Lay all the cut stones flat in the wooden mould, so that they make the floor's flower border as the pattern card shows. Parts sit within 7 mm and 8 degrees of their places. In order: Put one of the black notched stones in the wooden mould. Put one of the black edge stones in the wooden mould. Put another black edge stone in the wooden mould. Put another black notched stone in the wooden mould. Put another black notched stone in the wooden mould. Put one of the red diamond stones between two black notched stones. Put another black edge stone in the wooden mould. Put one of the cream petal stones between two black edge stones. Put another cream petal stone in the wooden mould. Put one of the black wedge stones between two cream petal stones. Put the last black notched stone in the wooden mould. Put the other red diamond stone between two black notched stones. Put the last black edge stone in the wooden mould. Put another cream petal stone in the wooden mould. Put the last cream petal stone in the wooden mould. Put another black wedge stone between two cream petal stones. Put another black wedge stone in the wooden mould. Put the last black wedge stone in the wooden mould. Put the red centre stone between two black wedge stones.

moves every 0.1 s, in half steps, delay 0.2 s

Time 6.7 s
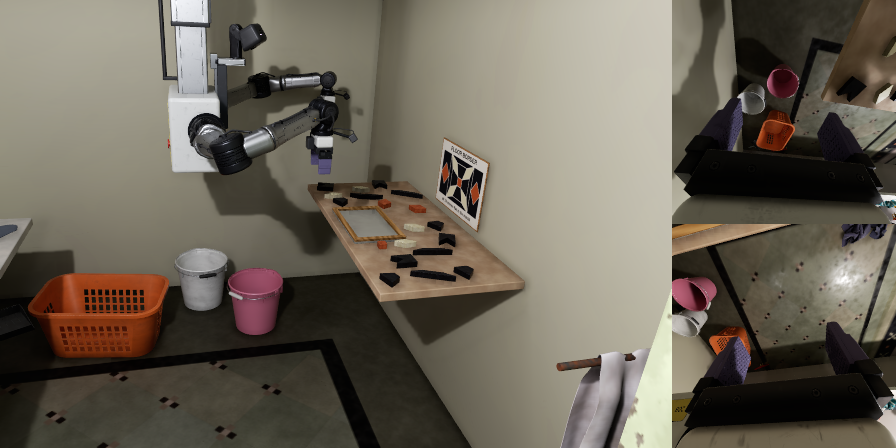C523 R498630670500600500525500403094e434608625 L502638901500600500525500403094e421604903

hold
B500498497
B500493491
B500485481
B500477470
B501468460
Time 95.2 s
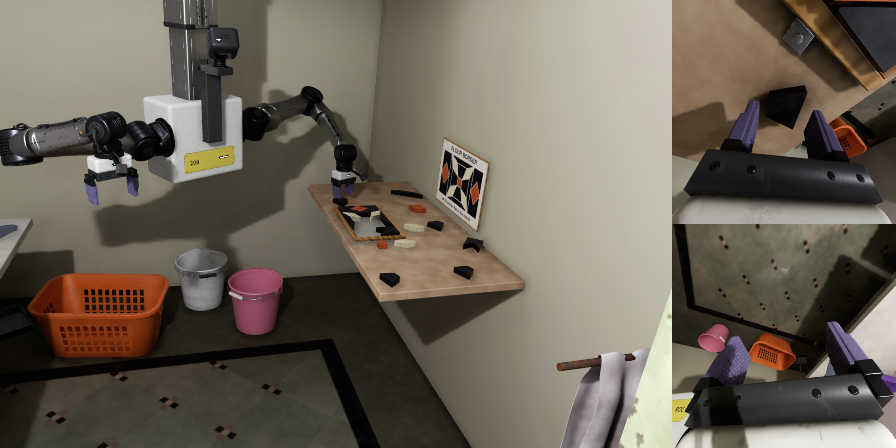C523 R366630581500600500431500428094e294608612 L522696792500600500424500435057e481608850

hold
hold
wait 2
L500508500500498500500
L499516498
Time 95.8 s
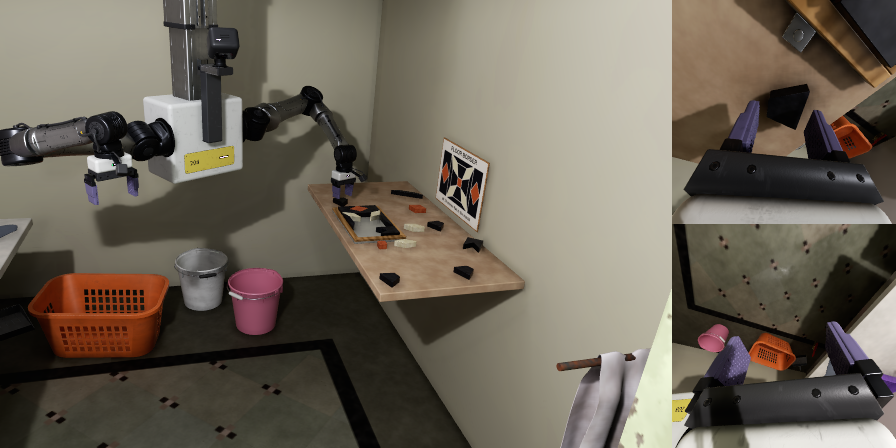C523 R366630581500600500431500428094e294608612 L522696793500600500423500436057e481608850

L501522497500498500500
L501520497
L500514500
L501508502500500500478
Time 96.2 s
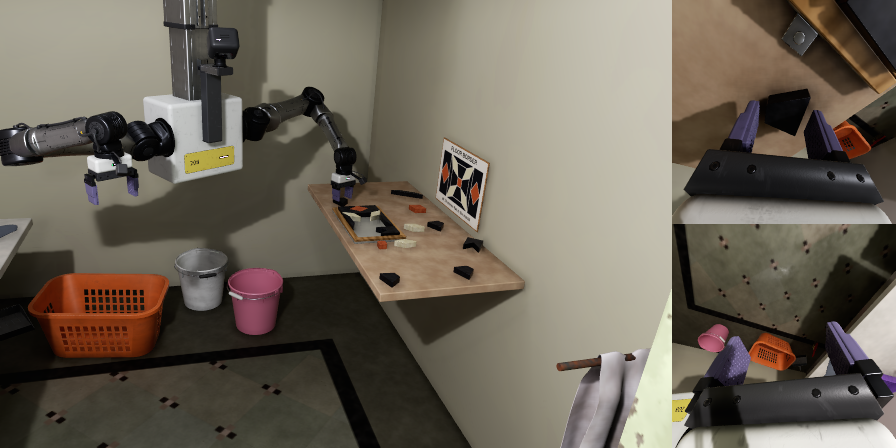C523 R366630581500600500431500428094e294608612 L522700792500600500424500435057e483609849

hold
L500498500
hold
hold
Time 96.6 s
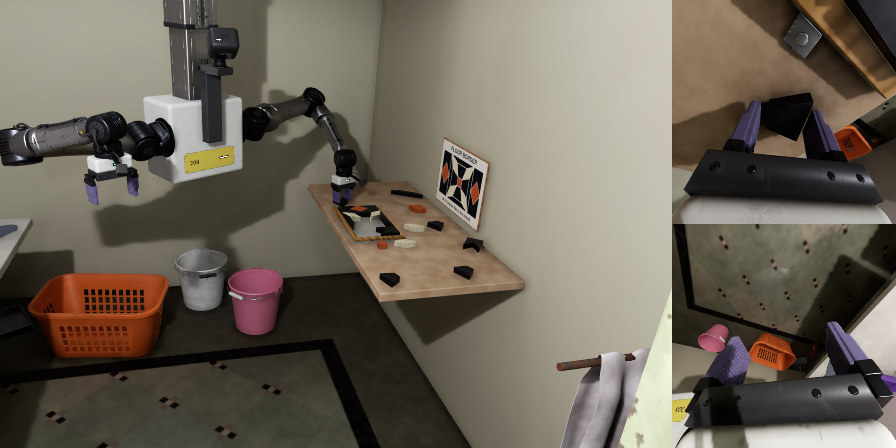C523 R366630581500600500431500428094e294608612 L522701792500600500424500435045e483610848

hold
L500486500
L501470497500502500500
L502454495500508500500
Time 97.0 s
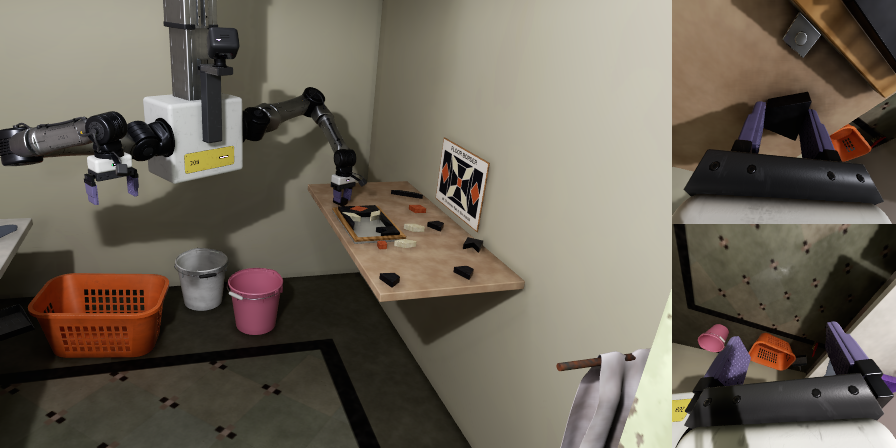C523 R366630581500600500431500428094e294608612 L522700792500600500424500435044e483609849

L505448491500518500500
L509456481500528500500
L514470472500536500500
L515484465500540500500
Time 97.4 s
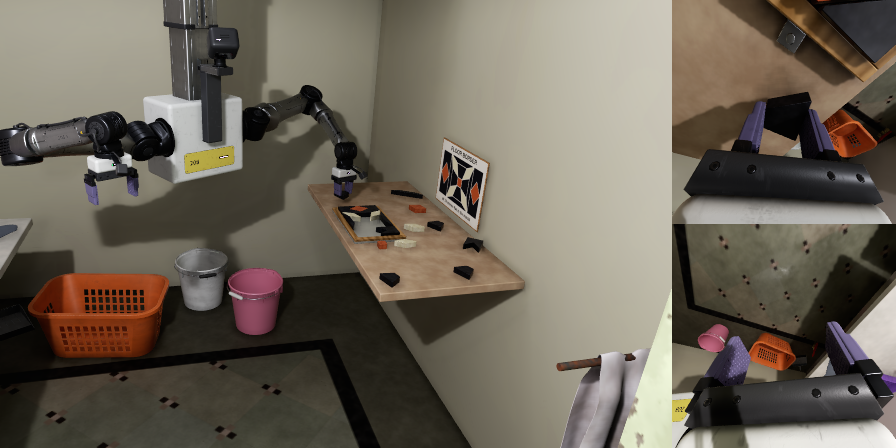C523 R366630581500600500431500428094e294608612 L523691790500600500417500445044e481608850

L517494464500542500500
L516500467500540500500
L516500467500540500500
L514500468500540500500
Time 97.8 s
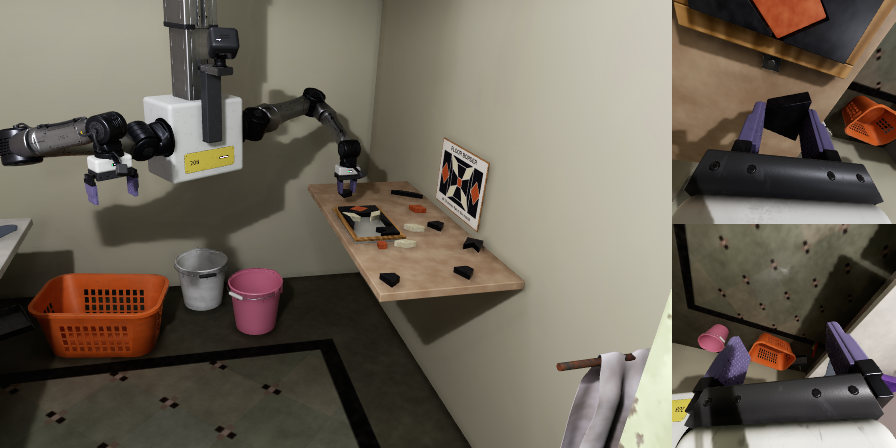C523 R366630581500600500431500428094e294608612 L526689783500600500404500471044e486610847

L515500465500540500500
L515500465500540500500
L515498465499540498500
L516498467499540498500
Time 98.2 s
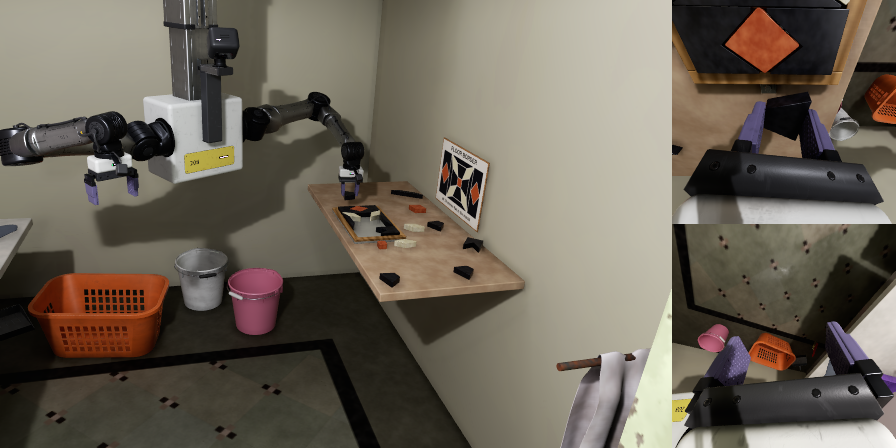C523 R366630581500600500431500428094e294608612 L529689776500600500400500499044e492614843

L514500468500540500500
L514500468500540500500
L515500465500540500500
L516500467500540500500
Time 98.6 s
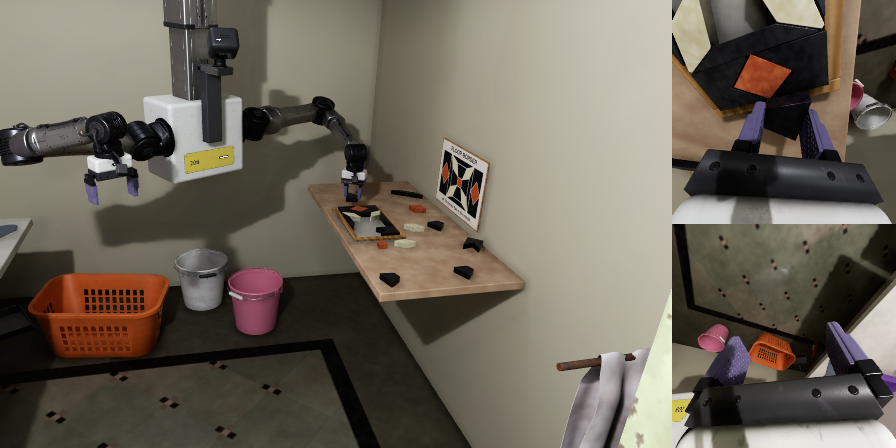C523 R366630581500600500431500428094e294608612 L532689769500600500404500528044e497617838

L516498467500540500500
L516498467500540500500
L515498465500540500500
L515500465500540500500
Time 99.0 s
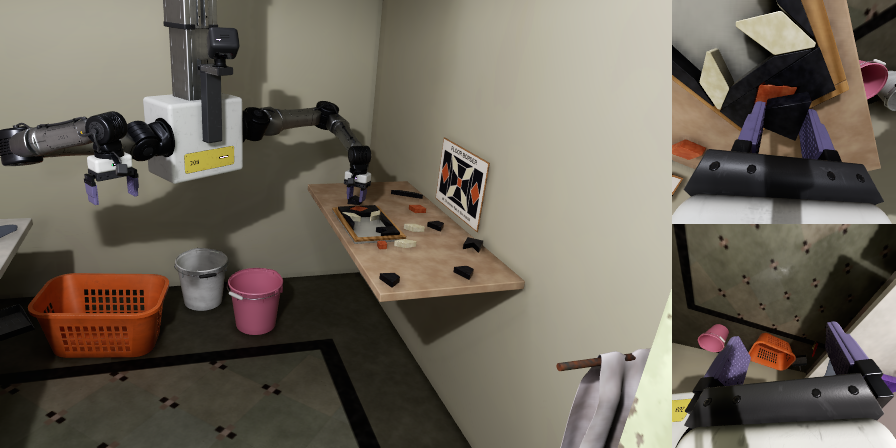C523 R366630581500600500431500428094e294608612 L536689762500600500416500554044e501621833

L516500467500540500500
L514500468500542500500
L514500468499540498500
L514500466499540498500
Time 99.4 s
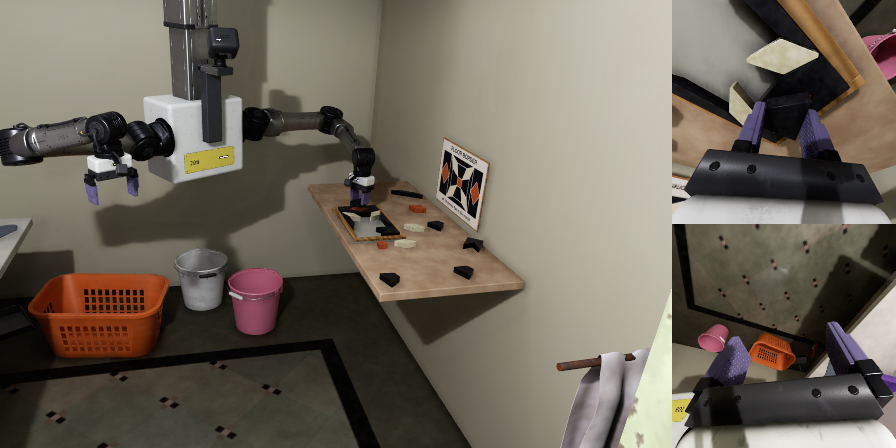C523 R366630581500600500431500428094e294608612 L539689755500600500435500576044e506625828

L515502465500540500500
L515506470500538500500e520510470
L512510473500534500500e517506473
L509510481500528500500
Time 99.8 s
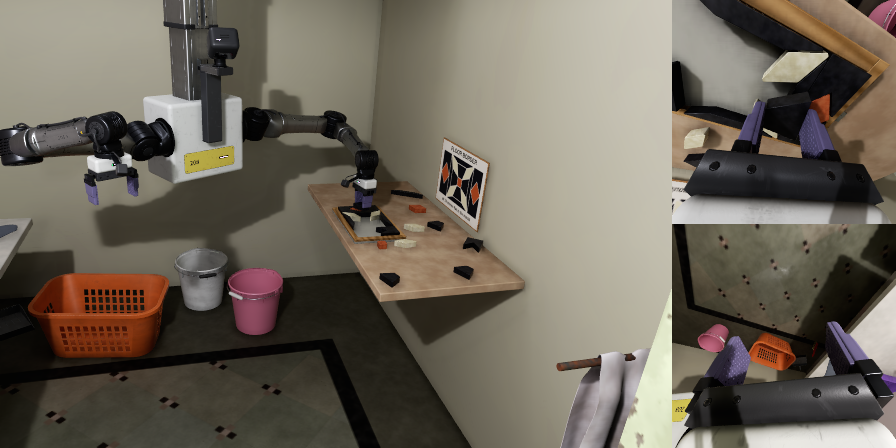C523 R366630581500600500431500428094e294608612 L542690749500600500459500591044e510628822

L506512489500520500500
L502510495500512500500
L501504497500506500500
hold
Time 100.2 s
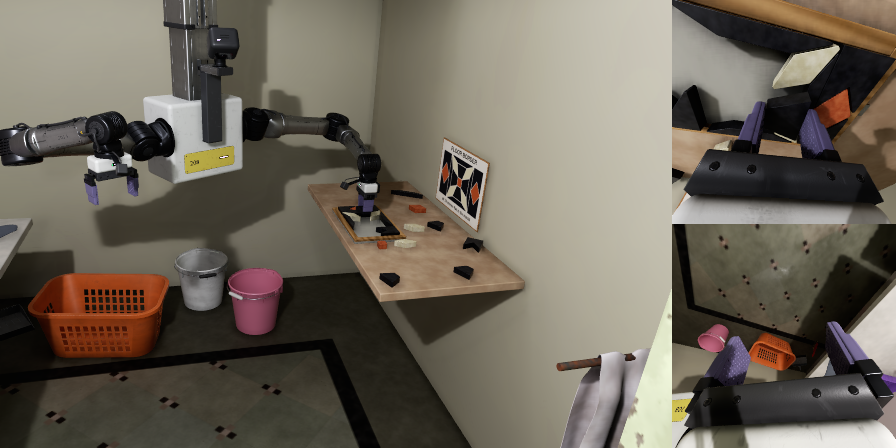C523 R366630581500600500431500428094e294608612 L543692746500600500474500597044e511629819

hold
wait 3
L500502500
L498506501
L497508499499502498500
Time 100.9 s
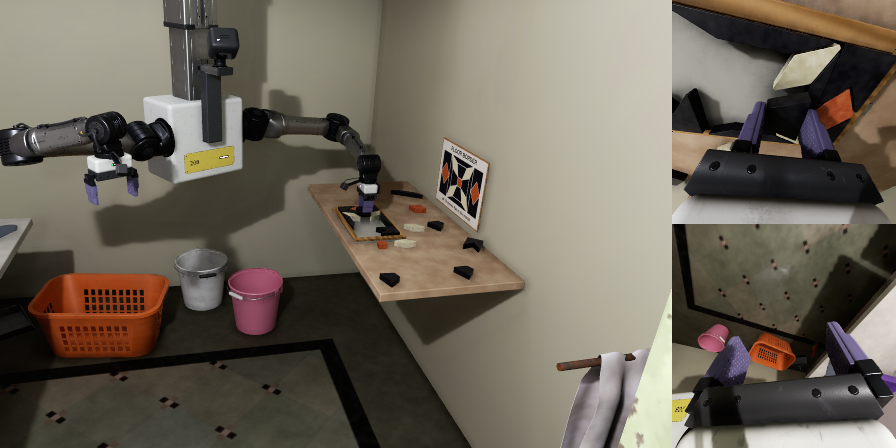C523 R366630581500600500431500428094e294608612 L543692746500600500475500597044e511629819

L497510499
L500510500500500500500
L500512500
L500512500
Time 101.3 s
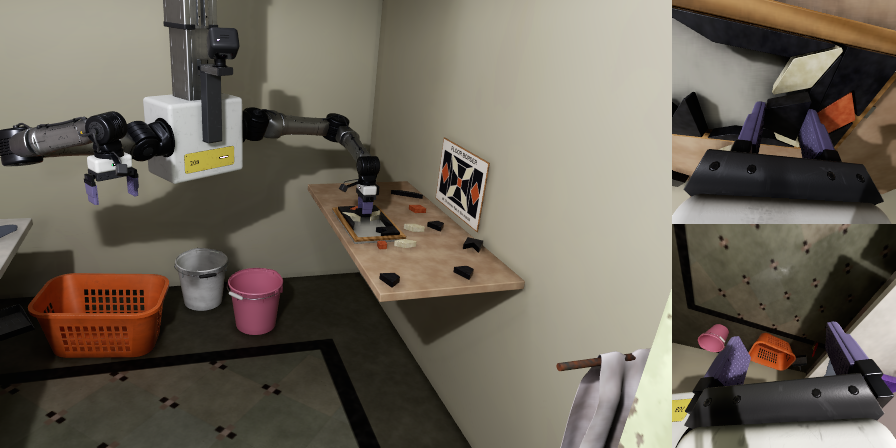C523 R366630581500600500431500428094e294608612 L543694746501600500475500597044e511630819

L500512500
L501510502
L501508502
L501504502
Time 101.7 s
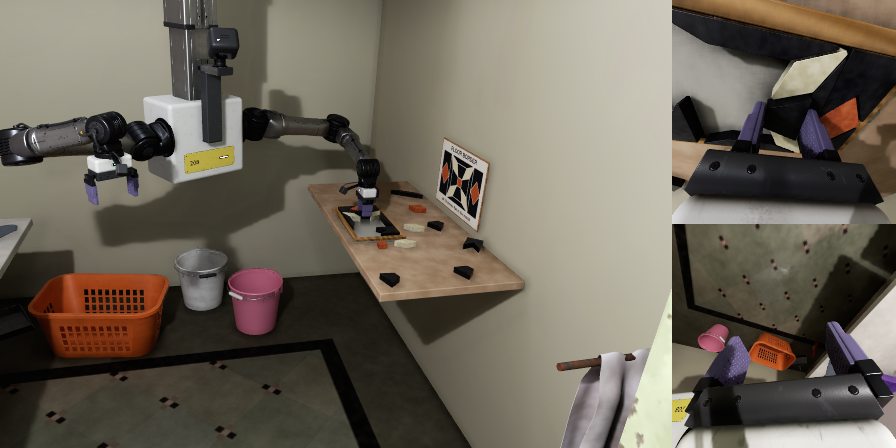C523 R366630581500600500431500428094e294608612 L543697746500600500475500597044e511630819

L501502502
L500502500500500500510
L500502500500500500506
hold
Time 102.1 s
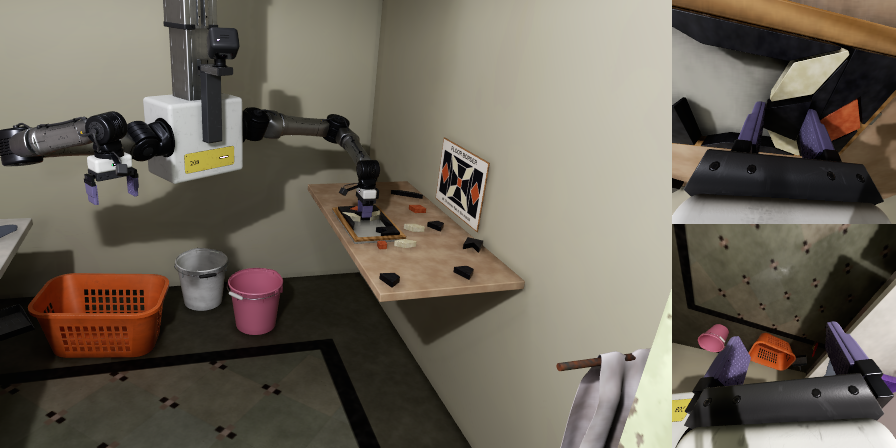C523 R366630581500600500431500428094e294608612 L543697746500600500475500597044e511630819

hold
hold
hold
hold
